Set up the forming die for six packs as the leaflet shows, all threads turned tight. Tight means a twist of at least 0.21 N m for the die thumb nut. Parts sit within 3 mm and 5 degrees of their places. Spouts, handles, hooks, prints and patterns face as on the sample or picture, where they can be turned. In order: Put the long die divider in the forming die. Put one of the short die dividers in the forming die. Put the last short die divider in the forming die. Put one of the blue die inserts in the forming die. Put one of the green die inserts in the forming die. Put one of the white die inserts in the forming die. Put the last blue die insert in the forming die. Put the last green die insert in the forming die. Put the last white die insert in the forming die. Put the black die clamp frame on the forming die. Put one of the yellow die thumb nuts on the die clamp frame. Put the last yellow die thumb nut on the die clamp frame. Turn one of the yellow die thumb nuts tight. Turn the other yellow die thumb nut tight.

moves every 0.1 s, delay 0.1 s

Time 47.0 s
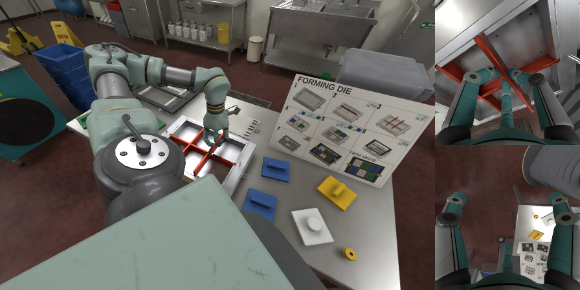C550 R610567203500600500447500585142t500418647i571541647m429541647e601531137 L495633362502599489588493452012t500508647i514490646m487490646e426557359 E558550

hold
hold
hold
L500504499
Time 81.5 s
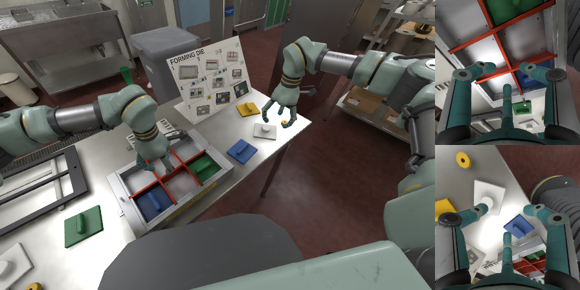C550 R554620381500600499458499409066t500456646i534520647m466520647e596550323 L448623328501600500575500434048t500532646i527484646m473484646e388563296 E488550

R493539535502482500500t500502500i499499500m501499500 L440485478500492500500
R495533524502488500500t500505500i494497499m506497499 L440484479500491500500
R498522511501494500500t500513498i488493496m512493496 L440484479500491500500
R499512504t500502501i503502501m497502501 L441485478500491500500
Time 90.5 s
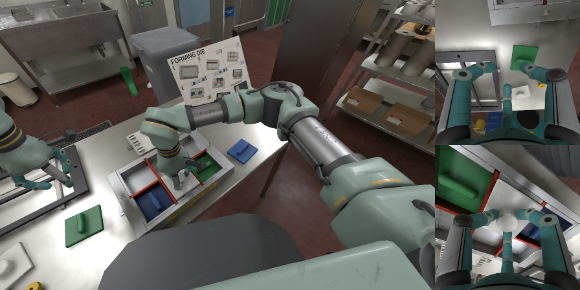C550 R465632322500600500424500435033t500475646i521512645m479512645e534568335 L390609309500600500591500459048t500532646i527484646m473484646e355552248 E488550

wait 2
R501498500500501499500
R501501500
R501505500
R501512499
R501516499
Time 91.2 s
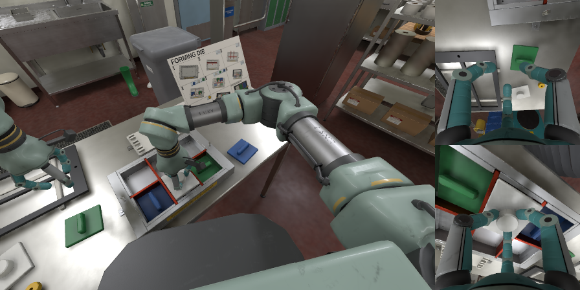C550 R464632323501600500423501436033t500475646i521512645m479512645e533568335 L390609309500600500591500459048t500532646i527484646m473484646e355552248 E488550

R502519499
R502518499
R501513499
R501507499
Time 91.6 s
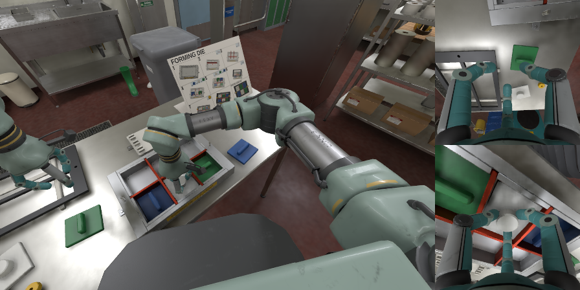C550 R464639323501600500423501436033t500475646i521512645m479512645e533572334 L390609309500600500591500459048t500532646i527484646m473484646e355552248 E488550

R501502499
hold
hold
R501499499t500514494i484490492m516491492
Rt500505498i494497498m506497498
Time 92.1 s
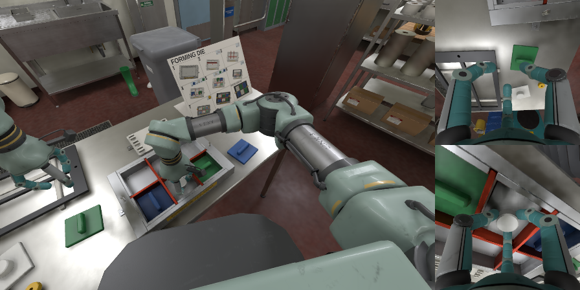C550 R464641323501600500423501436034t500475646i521512645m479513645e533574334 L390609309500600500591500459048t500532646i527484646m473484646e355552248 E488550

R501498499t500499500i501500500m499500500
Rt500498500i502501500m498501500
Rt500497500i502502500m497501500
Rm498501500
Ri501501500
Rt500499500i502501500m498501500
Rt500498501
R501498499500500501500i502501501m498501501
R501496499
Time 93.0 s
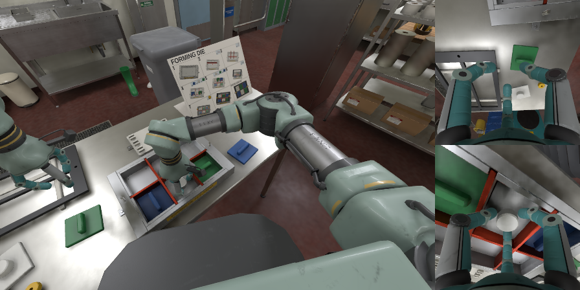C550 R464641323501600500423501436044t500470646i525515646m474515646e533574334 L390609309500600500591500459048t500532646i527484646m473484646e355552248 E488550

R502487499i502500501
R503477500500498501500i501500500
R510472505500493500500
R519475512500486500500
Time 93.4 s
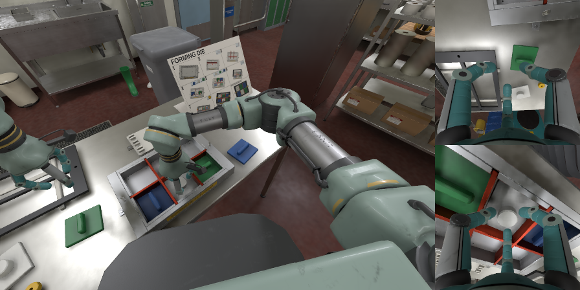C550 R465636323500600500424500435046t500469647i527516647m473515647e533572334 L390609309500600500591500459048t500532646i527484646m473484646e355552248 E488550

R530483519500477500500
R538491525499470500500
R543497527499466500500
R544499529500465500500
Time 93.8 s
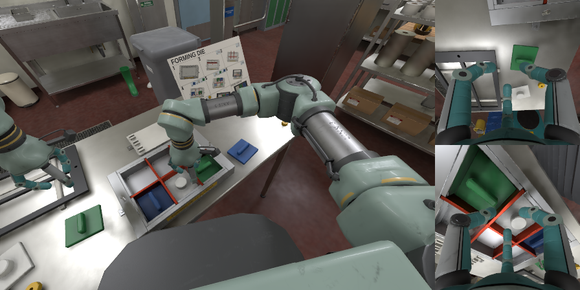C550 R475631330500600500445500417046t500469647i527516647m473515647e542565336 L390609309500600500591500459048t500532646i527484646m473484646e355552248 E488550

R544499528500464500500
R543498528500464500500
R544498528500464500500
R544499529500465500500
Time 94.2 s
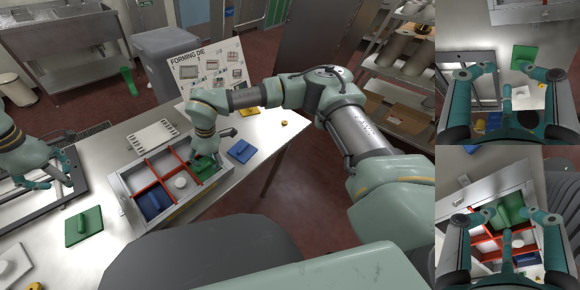C550 R489631340501600500485500401046t500469647i527516647m473515647e556559337 L390609309500600500591500459048t500532646i527484646m473484646e354552248 E488550

R544499529500465500500
R544499529500465500500
R544499528500464500500
R544498528500464500500
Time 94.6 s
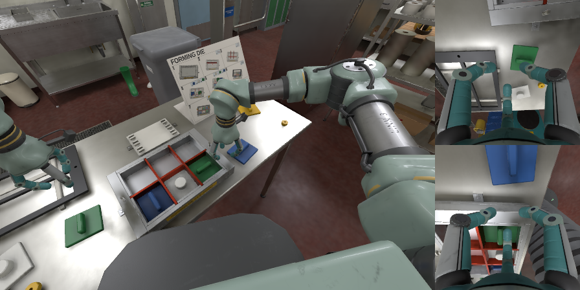C550 R504631350501600500526499404046t500469647i527516647m473515647e569555335 L389609309500600500591500459048t500532646i527484646m473484646e354552247 E488550

R544499528500464500500
R542499527500466500500
R535505522500472500500
R525510516500479500500
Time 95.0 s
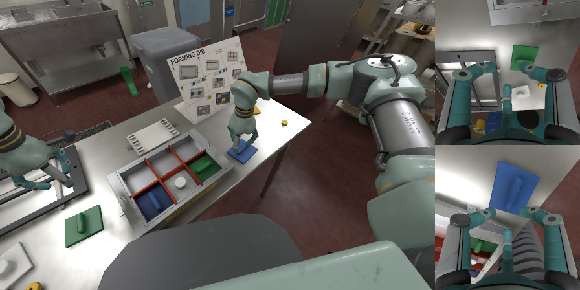C550 R519631360501600499563499423046t500469647i527516647m473515647e579552332 L389609309500600500591500459048t500532646i527484646m473484646e354552247 E488550

R514512508
R507509503501495500500
R502505500
R501502498
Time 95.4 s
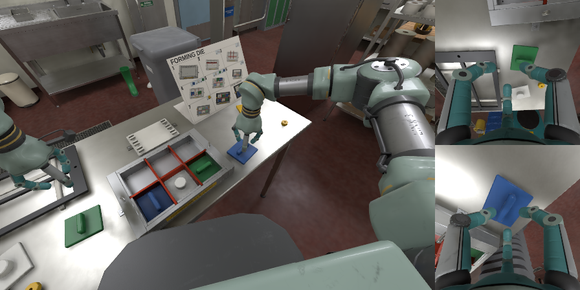C550 R524635364501600500574499432046t500469647i527516647m473515647e581553331 L389609308500600500591500459048t500532646i527484646m473484646e354552247 E488550

R500501498
hold
hold
hold
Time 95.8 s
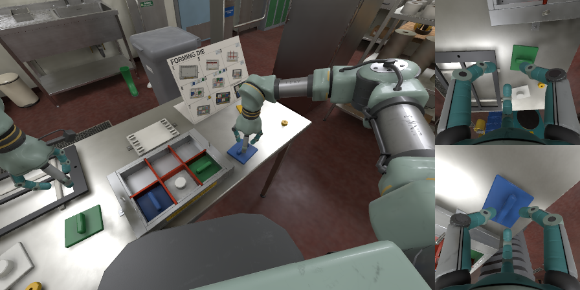C550 R523636364501600500574500432046t500469647i527516647m473515647e582554331 L389609309500600500591500459048t500532646i527484646m473484646e354552247 E488550

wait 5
R500508499t500497500i502501500m497502500
R500516499500499501500
R500523499m498501500
R501521500
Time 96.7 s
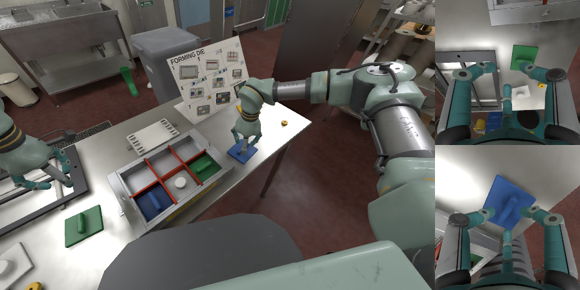C550 R523639364500600500574500433051t500466647i529516647m471517647e581555331 L389609309500600500591500459048t500532646i527484646m473484646e354552248 E488550

R501514500
R501506499
hold
hold
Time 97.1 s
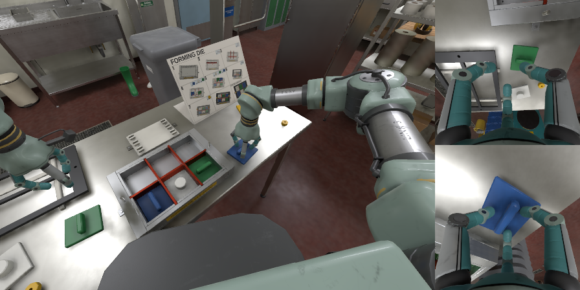C550 R523644364500600500574500433051t500466647i529517647m471517647e580559331 L389609308500600500591500459048t500532646i527484646m473484646e354552247 E488550

hold
Rt500505500i496498500m504498500
Rt500513500i490494500m511494500
Ri490494500m511494500
Rt500513500i489494500m511494500
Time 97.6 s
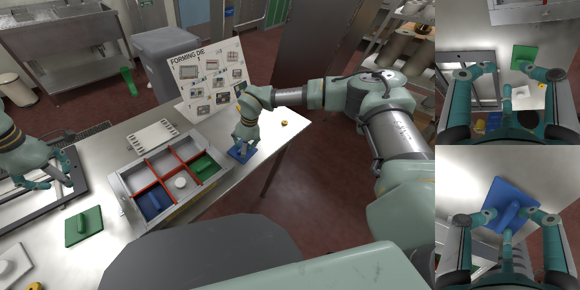C550 R523644364500600500574500433038t500474647i524514647m476514647e580559331 L389609309500600500591500459048t500532646i527484646m473484646e354552247 E488550

Rt500506500i492495500m508495500
Rt500507497i492495496m508495496
Rt500514492i483490489m517490489
Rt500523487i476485482m525485482
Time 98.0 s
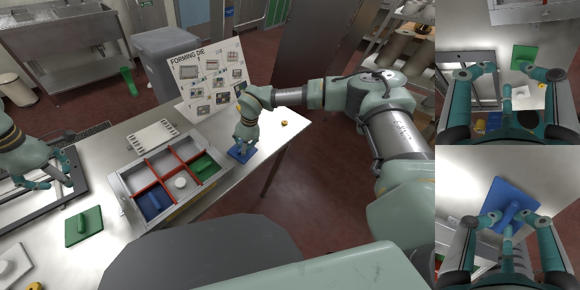C550 R523644364500600500574500433020t500481647i515509646m486509646e580559331 L389609309500600500591500459048t500532646i527484646m473484646e354552247 E488550

R501498499t500523487m521485485
R501492499t500524486i487485489m513485489
R501484499i489485490m510484490
R501473499i489484491
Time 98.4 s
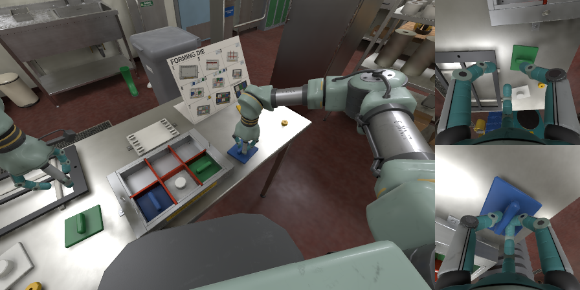C550 R523644364500600500574500433010t500482646i507509642m495509642e581559331 L389609308500600500591500459048t500532646i527484646m473484646e354552247 E488550

R501465499t500523487m510483490
R501457499i490483490m509483490
R500452499
R500453499t500523488i484486487m516486487
